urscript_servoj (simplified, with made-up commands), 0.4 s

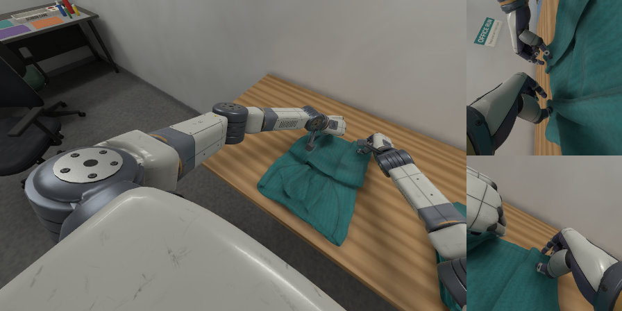R joints 61 15 -74 46 24 -21 63, 805 -87 31, 36 26 -90, 93 1 37, 12, tips 15 28 125, 15 65 125, 7 44 75, -10 40 66, -21 39 60. L joints 65 12 -81 43 77 -16 -52, 795 46 35, 63 9 -77, -35 92 -18, 12, tips 15 -28 124, 15 -66 125, 6 -43 74, -10 -41 65, -22 -39 60. Torso joints 708. Base. Head 39 54. Camera 107 46 609, 46 37 -81, 63 -78 0
right: servoj([1.0632, 0.2568, -1.2958, 0.7942, 0.4128, -0.3677, 1.0935])
right: rq_move(224)
right: set_thumb([0.015, 0.028, 0.125])
right: set_index([0.015, 0.065, 0.125])
right: set_middle([0.007, 0.044, 0.075])
right: set_ring([-0.010, 0.040, 0.066])
right: set_little([-0.021, 0.039, 0.060])
left: servoj([1.1365, 0.2113, -1.4206, 0.7561, 1.3503, -0.2718, -0.9157])
left: rq_move(223)
left: set_thumb([0.015, -0.028, 0.124])
left: set_index([0.015, -0.066, 0.125])
left: set_middle([0.006, -0.043, 0.074])
left: set_ring([-0.010, -0.041, 0.065])
left: set_little([-0.022, -0.039, 0.060])
set_torso([0.708])
set_base([0.000, 0.000, 0.0000])
set_head([0.6768, 0.9470])

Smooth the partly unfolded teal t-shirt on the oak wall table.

right: servoj([1.0777, 0.3202, -1.2822, 0.9317, 0.4219, -0.4546, 1.0968])
right: rq_move(219)
right: set_thumb([0.015, 0.026, 0.124])
right: set_index([0.015, 0.067, 0.125])
right: set_middle([0.006, 0.044, 0.074])
right: set_ring([-0.010, 0.040, 0.065])
right: set_little([-0.021, 0.040, 0.060])
left: servoj([1.1817, 0.2827, -1.4671, 0.8979, 1.1774, -0.3054, -0.6691])
left: rq_move(221)
left: set_thumb([0.015, -0.027, 0.124])
left: set_index([0.015, -0.067, 0.125])
left: set_ring([-0.010, -0.040, 0.066])
left: set_little([-0.021, -0.040, 0.059])
set_base([0.000, 0.000, 0.0001])
